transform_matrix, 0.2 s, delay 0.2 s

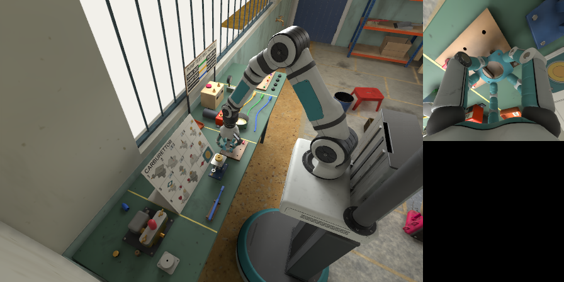R 483 -157 47, 0 0 -100, 100 -3 0, 54, tips 0 -29 147, 38 -12 146, 22 31 146, -21 30 146, -37 -12 146. Base. Camera 236 612 935, 28 -62 -73, -91 -40 -1
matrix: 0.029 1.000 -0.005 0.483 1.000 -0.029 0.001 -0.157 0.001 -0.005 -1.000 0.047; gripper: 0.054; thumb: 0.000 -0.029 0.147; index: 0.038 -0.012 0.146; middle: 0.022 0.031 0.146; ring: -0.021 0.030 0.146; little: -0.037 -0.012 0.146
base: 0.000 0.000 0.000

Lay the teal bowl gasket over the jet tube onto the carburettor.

matrix: 0.029 1.000 -0.005 0.485 1.000 -0.029 0.001 -0.113 0.000 -0.005 -1.000 0.118; gripper: 0.039; thumb: 0.000 -0.026 0.145; index: 0.036 -0.012 0.146; middle: 0.020 0.028 0.146; ring: -0.020 0.028 0.146; little: -0.035 -0.012 0.146
